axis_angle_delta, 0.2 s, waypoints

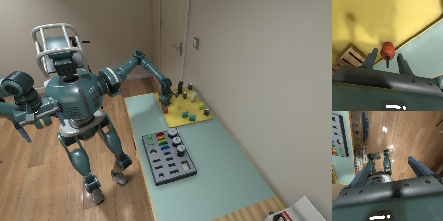R 355 -218 455, 0 0 -100, 0 -100 0, 110. L 212 531 64, -1 1 -100, 22 -97 -1, 55. Base. Camera 1002 -220 984, -54 52 -66, 68 73 2

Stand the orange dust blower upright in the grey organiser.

right position: 0.0 0.0 0.0
left position: 0.0 0.0 -1.2; rotation: 0.09 -0.97 0.25 0.1
base: 0.0 0.0 0.0
